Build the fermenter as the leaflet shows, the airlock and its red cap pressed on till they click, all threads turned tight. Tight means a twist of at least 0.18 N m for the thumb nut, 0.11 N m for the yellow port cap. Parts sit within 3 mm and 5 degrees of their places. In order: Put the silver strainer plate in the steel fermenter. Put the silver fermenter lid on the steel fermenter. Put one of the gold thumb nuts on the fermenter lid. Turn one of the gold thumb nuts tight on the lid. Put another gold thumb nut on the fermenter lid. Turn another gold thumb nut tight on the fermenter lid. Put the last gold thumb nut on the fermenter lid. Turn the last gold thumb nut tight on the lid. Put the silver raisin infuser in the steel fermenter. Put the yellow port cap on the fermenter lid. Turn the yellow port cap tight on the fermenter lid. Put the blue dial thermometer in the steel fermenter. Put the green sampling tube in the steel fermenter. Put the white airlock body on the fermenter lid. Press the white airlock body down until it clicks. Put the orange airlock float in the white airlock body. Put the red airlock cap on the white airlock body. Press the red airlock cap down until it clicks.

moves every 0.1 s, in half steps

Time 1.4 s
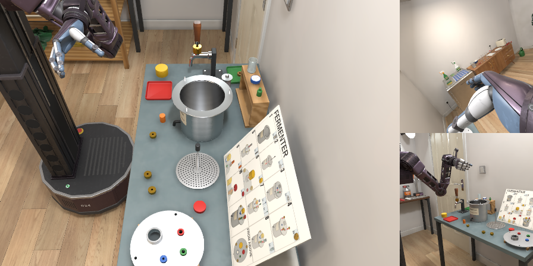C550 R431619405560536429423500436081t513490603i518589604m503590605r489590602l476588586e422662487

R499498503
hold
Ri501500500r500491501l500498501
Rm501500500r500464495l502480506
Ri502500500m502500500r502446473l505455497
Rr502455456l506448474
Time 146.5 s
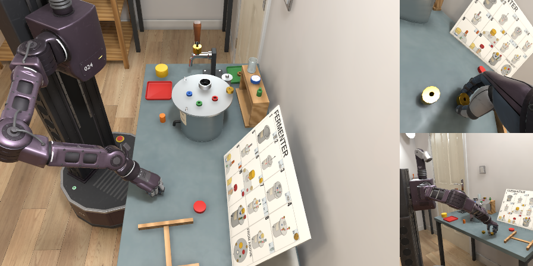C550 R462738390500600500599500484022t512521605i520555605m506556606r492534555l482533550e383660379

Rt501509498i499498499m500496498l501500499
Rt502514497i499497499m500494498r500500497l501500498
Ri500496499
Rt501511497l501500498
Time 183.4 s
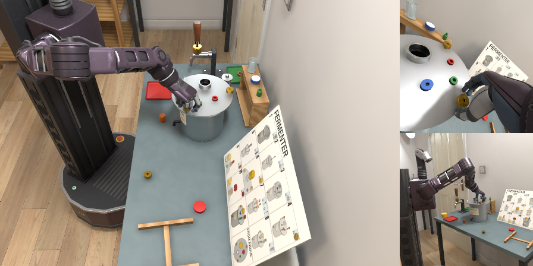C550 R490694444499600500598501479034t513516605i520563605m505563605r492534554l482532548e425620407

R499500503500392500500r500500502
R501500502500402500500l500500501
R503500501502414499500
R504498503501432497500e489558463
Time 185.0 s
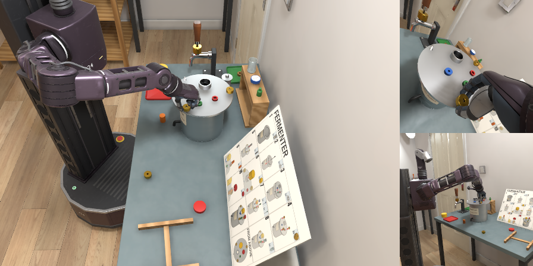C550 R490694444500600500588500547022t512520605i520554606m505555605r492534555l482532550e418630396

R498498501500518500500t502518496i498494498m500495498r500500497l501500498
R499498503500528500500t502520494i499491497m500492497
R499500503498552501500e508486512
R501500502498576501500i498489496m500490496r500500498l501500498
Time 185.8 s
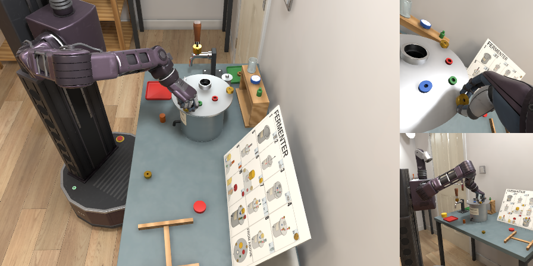C550 R490694444499600500590501457019t512522605i521553606m505554605r492534551l482532546e425624405

R499498503499604498500e551466586
R499500503500602500500e546454604
R499498503500602500500r500501498l500501499e542456613
R501498502500604500500
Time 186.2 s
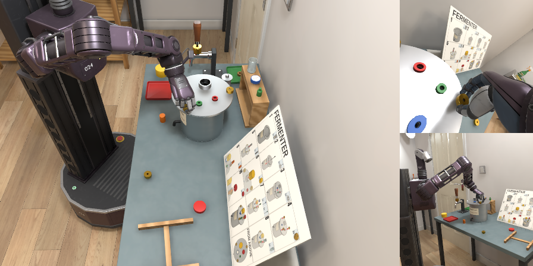C550 R489694444500600500541500409019t512522605i521553606m505554605r492534549l482533544e434616424

R501498502500604500500e538500586
R498500501500600500500e531496596
R499498503500570500500e518492578
R501498502500534500500
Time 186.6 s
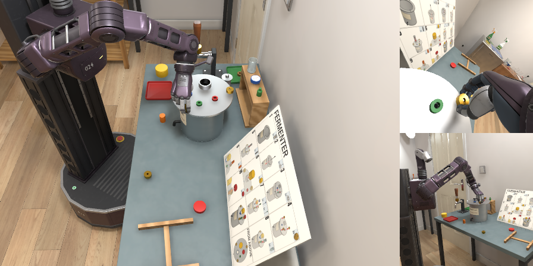C550 R489694444500600500486500401018t512523604i521553606m505554605r492535548l482533544e440616441

R501498502
hold
hold
R501498502500496500500t503512497i498494498m500494498l500501500
R501498502500486500500t501502500i500499500m500499500l500501500e496498487
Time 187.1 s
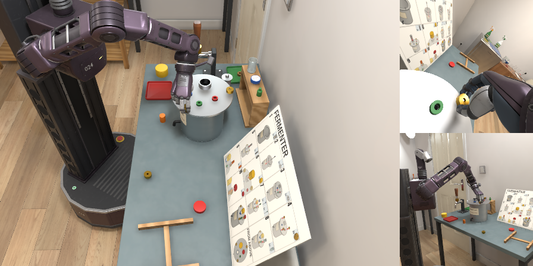C550 R489694444500600500485500401019t512523605i521553606m505555605r492535548l482534544e441616442

R500500500500452500500t500498500i500502500m500502500l500499500e487500451
R501500502500416500500t500496500i500504500m500504500l500499500e476498423
R501500502502396499500t500493499i500510499m500508499r500500501l500499501
R498498501502392499500t500493500m500507500r500499503l500500503
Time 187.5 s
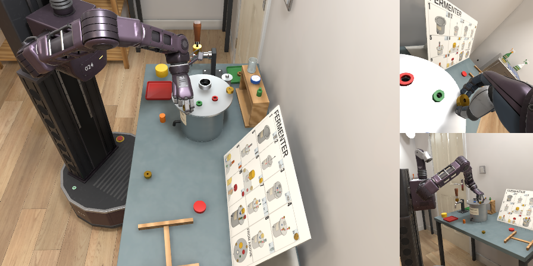C550 R490694444499600500523500403025t512519605i521556606m505557605r492535548l482533544e437615430

R497498504500390500500t500495500i499506500m500504500e454506406
R498500505500392500500t501500500i499501500r500501504l500501503e454538387
R501500502500392500500t500502500r500500504l501500503
R500500500502392499500l501499503
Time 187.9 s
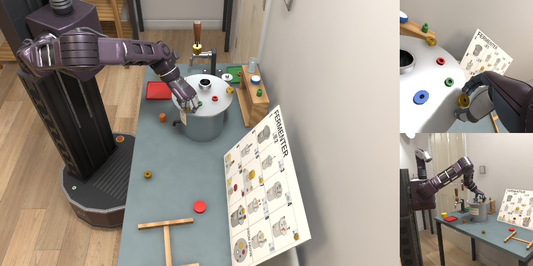C550 R490694444499600500587501452035t513515604i520563605m506563605r492534552l482534547e427619411

R499500503500392500500t500501500r500499503
R499500503500394500500
R501500502500400500500l500500501
R503498501502412499500e480538463
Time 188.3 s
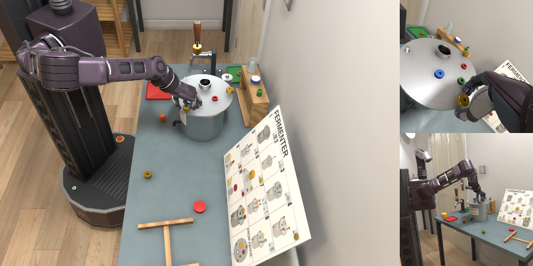C550 R489694444499600499598501521034t512516605i520563605m506563605r492533555l482532550e419623400

R501498502502428499500e489558463
R501500502502458499500
hold
hold
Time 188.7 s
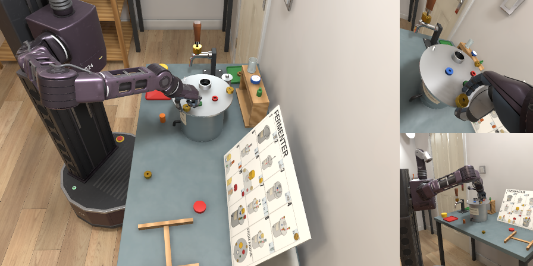C550 R490694444500600500586500551034t512516605i520563605m506563605r492533555l482532550e418631396

hold
Rt500504500i500497500m500496500
Rt500505500i500495500m500495500
R498498501497502499500t500505500m500495500
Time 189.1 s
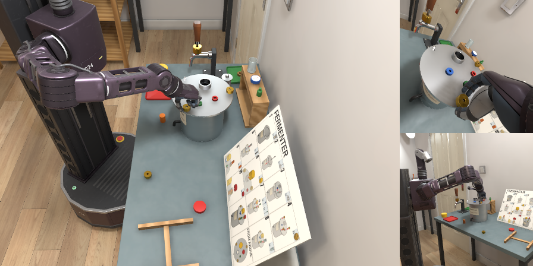C550 R490694444500600500586500551031t513517605i520561605m505561605r492533555l482532550e418631396

R499498503497504499500t500505500i500496500m500495500
R499498503500504500500t500505500i500496500m500495500
R499500503500506500500t500499500i500496500m500495500
R501500502500508500500t500499500i500495500m500495500
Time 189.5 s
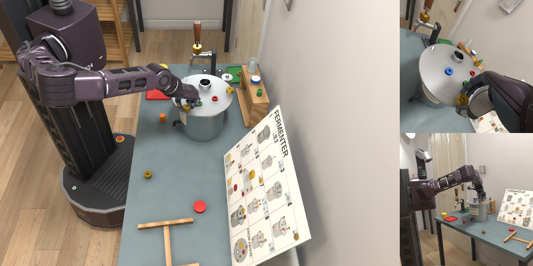C550 R490694444500600500587500549022t512521605i520556605m506555606r492533555l482532550e417630396

R499500503500510500500t500503499i499500500m500499499
R499500503500516500500t501511497i499498499m500497498r500500499l500500499
R498500501500528500500t502518495i499495498m499495497r500500498l500500498
R499500503498552501500t503520494i499492497m499492496r500500497l501500498e507490510
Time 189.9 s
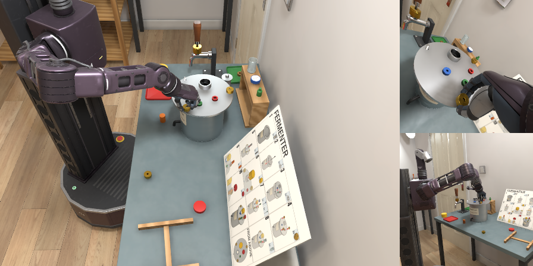C550 R490694444500600500591500541020t512522604i520555605m506554605r492533555l482532550e418628397

R500498504498576501500l501500498
R502498504500592500500t503517495m500492497r500500498l501501498
R502498504499600498500r500500498
R501498502499604498500r500500498l500500498e550480556
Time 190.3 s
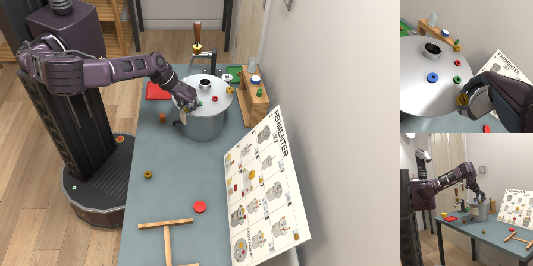C550 R490695444499600500598501482018t511523604i520554605m505553605r492533552l483533547e423625402

R501498502500604500500t504518495r500500498l500500498e552474570
R501498502500604500500e551464586
R501498502498604501500r500500498l500500498e549456605
R501498502498606501500e544454619
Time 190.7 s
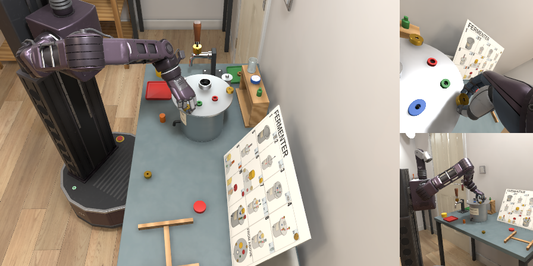C550 R489695444499600501564501423018t511523604i520554605m505553605r492533550l482533545e432619418

R501496502498606501500
R501496502497592499500r499501499l500501499e533500573
R501498502500568500500e524502557
R501498502500554500500e515494557
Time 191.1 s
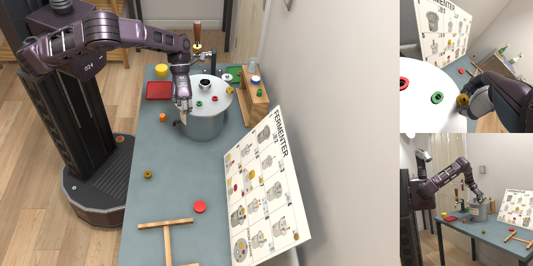C550 R489694444500600500509500400018t511523604i520554605m505553605r492534548l482534543e439617434

R501496502500548500500e512494556
R501496502500536500500t505518494r500501499l500501499e508496543
hold
hold
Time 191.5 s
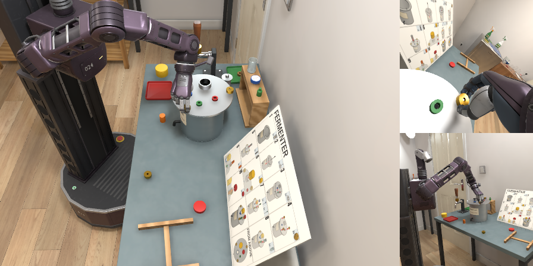C550 R489694444500600500485500401018t511523604i520554605m505554605r492535547l482535543e441616442

hold
R500498500500496500500t503512497i499495499m500495498r500501500
R500498500500486500500t501503500i500499500m500499500r500501500e497500486
R500498500501454502500t500499500i500502500m500502500r500499500e489502450
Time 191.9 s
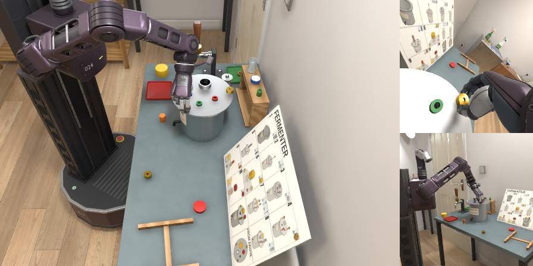C550 R489694444500600500486500401019t511523604i520555605m505554605r492535547l482535542e440616441

R502498499501418502500t500497500i500503500m500504500r500499500e477502420
R503500501501396502500t500494500i500507500m500508500r500499501l500500501
R501500502502390499500t500494500m500508500r500500503l501498502
R498498505502390499500t501495500m500505500r500499503l500499503e454504411
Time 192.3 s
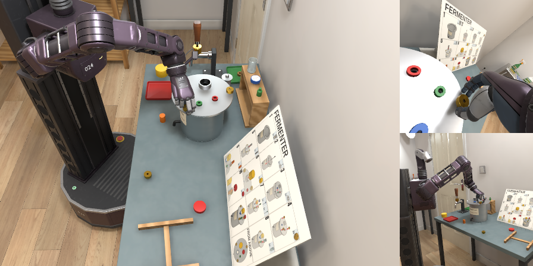C550 R490695443499600500548500412031t511517605i520561605m505561605r492534548l482534543e435615427

R498498505502390499500t501498500r500499506l501498504e452532388
R499500503500390500500t501500500l500499505
R500500500500392500500t500501500
R499500503500392500500r500500502
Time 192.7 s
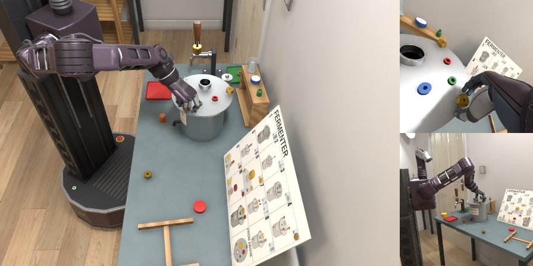C550 R490694444499600500592501460035t512515605i520562605m505563605r492533554l482532548e425620408

R499500503500394500500t500501500l500500501
R500500500502402499500r500500501
R503498501502412499500l500500501e480538463
R504498503501428497500e489558463
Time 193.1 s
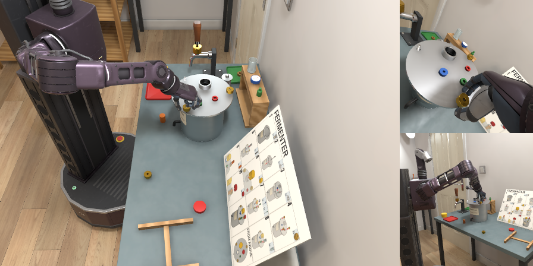C550 R489694444499600500594501534034t512516605i520562605m505563605r492533555l482532550e418625399

R501500502499458498500
R498500501500484500500
hold
R499500503
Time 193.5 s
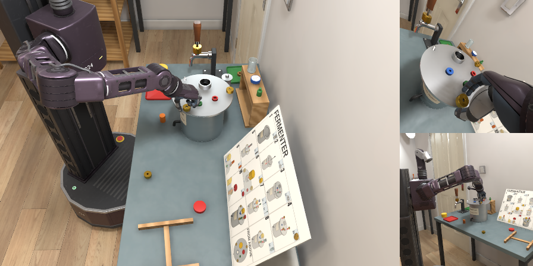C550 R490694444500600500586500551034t512516605i520562605m505563605r492533555l482532550e417631396

hold
hold
hold
hold
Rt500505500i500496500m500495500
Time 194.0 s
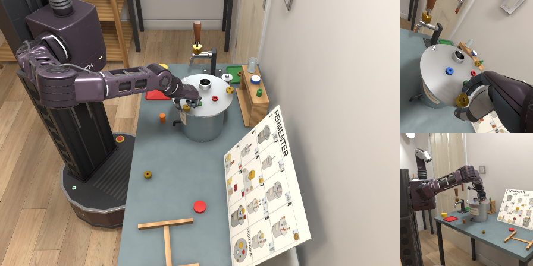C550 R490694444500600500586500551034t512516605i520562605m505563605r492533555l482532550e417631396

hold
R501500502500502500500t500505500i500496500m500495500
Rt500505500i500496500m500495500
R499500503500504500500t500499500i500496500m500495500
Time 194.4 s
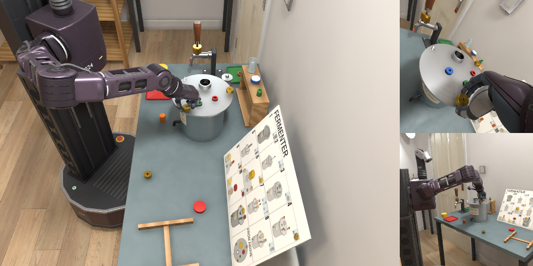C550 R490694444500600500586500550025t513520605i520558605m505557605r492533555l482532550e418631396

R499500503499506498500t500499500i500496500m500495500
R500500504499508498500i500496500m500495500
R499498503500510500500i500495500m500500499
R499498503500516500500i500495500m500501500
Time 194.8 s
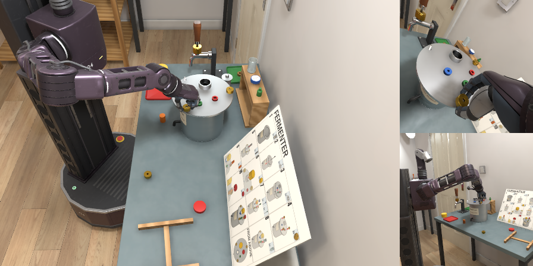C550 R490694444500600500589500545023t512518605i520554606m505554605r492533555l482532550e418630396

R498500501500522500500t501506499i499499500m500497499
R499500503498518501500t501512497i499496498m500493498r500501498l501501498
Rt501512497r500500497
Rt501512497i499494498m500493497
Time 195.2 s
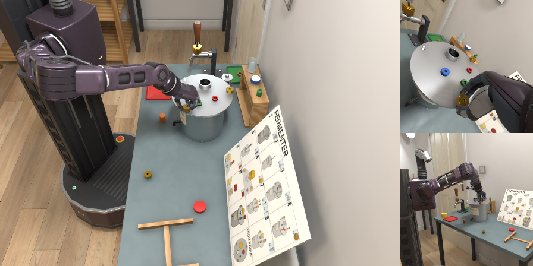C550 R490694444500600500593500536020t513521604i520553605m505553605r492534553l482533548e418627398

Rt501513497m500492497r500500498l500500498
Rr500500498l500500498
R498498501500512500500r500500498
R498500501500532500500r500500498l500500498
R498498501500548500500
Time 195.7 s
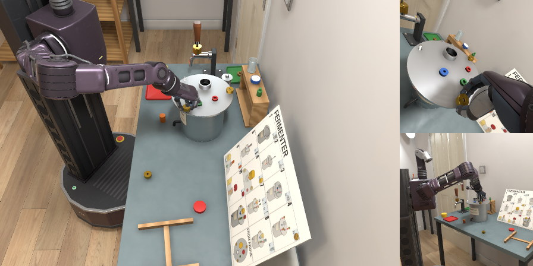C550 R490695444500600500596500527019t513521604i520553605m506553606r492534551l482533546e418626398

R499498503500554500500t501514497i499493498m499491497r500500498l500501498
R501498502500556500500t501513497i499494498r500501498
R499498503500556500500t501512497m499492497l500501498e522484527
R498500501500556500500
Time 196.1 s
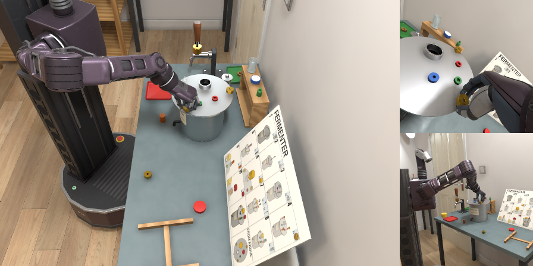C550 R490694444500600500600500495019t512521605i520553605m506553606r492534549l482534544e422623402

R498500501498556501500i499495499r499501499
R498498501498556501500
R498498501500556500500
R498498501500544500500
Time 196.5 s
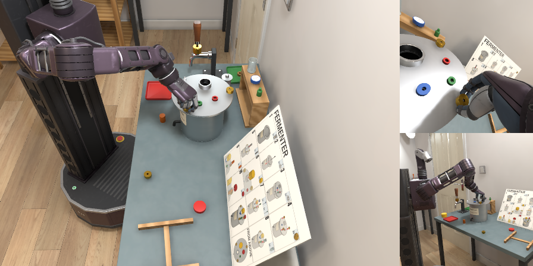C550 R490694444499600500589501454019t512521604i521553605m505553606r491535548l482535543e427621409

R499500503500524500500
Rt502513496m499491496r500501499
Rt503515496i498494498m499490496
R498498501t504517495m499489495
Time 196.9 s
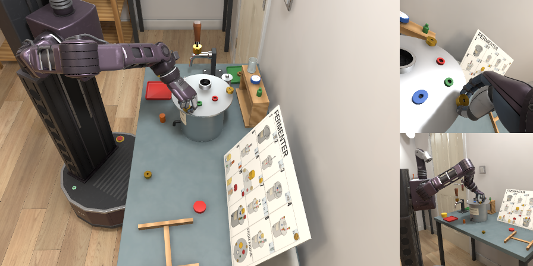C550 R490694444500600500583501445019t511521604i520552605m505553606r491536547l482535543e429621411

R498498501500504500500t504518495i498493497
R498498501500522500500
R498498501498542501500
R499498503498554501500e525486548
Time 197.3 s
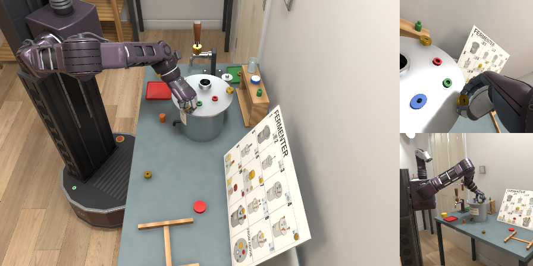C550 R490695444499600500576501435019t512521604i520552605m505553605r491536547l482535543e430621413

R496498502500556500500e525474561
R496498502500556500500e521466570
R496498502500556500500e521476566
R496498502497556499500e521488557
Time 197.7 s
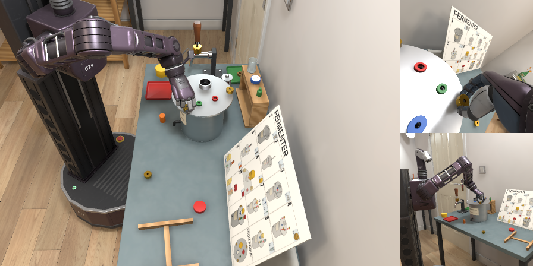C550 R490695444499600501550501413019t510521604i520552605m505553605r491536547l482535543e435616425

R496498502497556499500
R496498502500558500500
R496498502500558500500t508517495i499494498m500488495e517504545
R496498502500556500500e515494559
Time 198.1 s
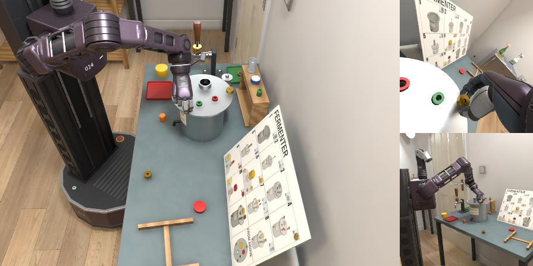C550 R490695443500600500509500400018t507522604i520552605m505552605r491536547l482535543e439617433

R499496503500552500500t511517495m500490495e513492563
R502498504500534500500
hold
R503498501500504500500
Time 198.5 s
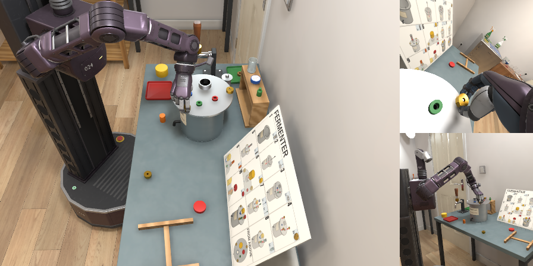C550 R489695444500600500485500401017t507523603i521552605m505552605r491536547l482535543e441616442

Rt513516496i498492498
hold
R501500502
Rt514517495
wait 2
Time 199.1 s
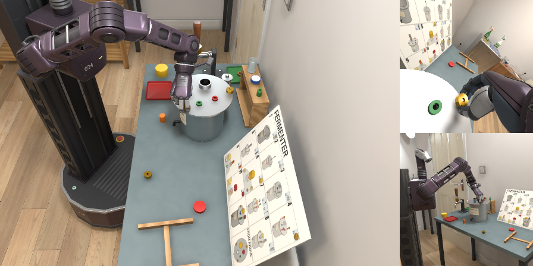C550 R489695444499600500484500401017t508523604i521552605m505552604r491536547l482535543e441616442

R504498503500496500500t509510498i498495499m500494498
R504498503500486500500t501502500i500499500m500499500
R504498503502452499500t500498500i500502500m500502500e487498455
R504498503502418499500t500496500i500503500m500504500e478504417
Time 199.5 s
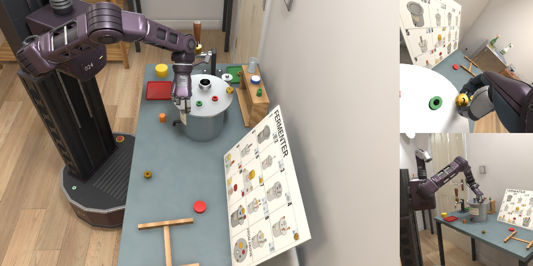C550 R489694444499600500504500400020t508521604i521555606m505554605r491536547l482535543e440615439

R504498503502398499500t501492500i500509500m500509500r500499501l500500501
R504498503500394500500t503493500i499509499m500510500r500498503l500499503
R500500504500394500500t504496500i499506500m500507500r500499505e456500419
R498500505500394500500t503500500m500503500r500499503l501499505e453530394
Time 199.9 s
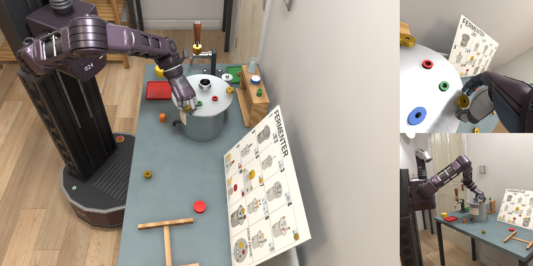C550 R490694444499600500569500428036t511515604i520563605m505563605r491534551l481534546e433615423

R498500501502394499500t502501500r500500502
R500500500502400499500m500499500r500500502l501499503
R498500501500434500500l500500501
R499498503500472500500r500500502l500500501
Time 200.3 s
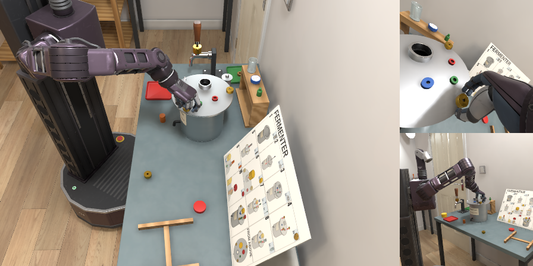C550 R490694444500600500597500475035t512515604i520563606m505563605r491534553l482533549e424621407

Rr500500502l500500501
hold
Rr500500502
hold
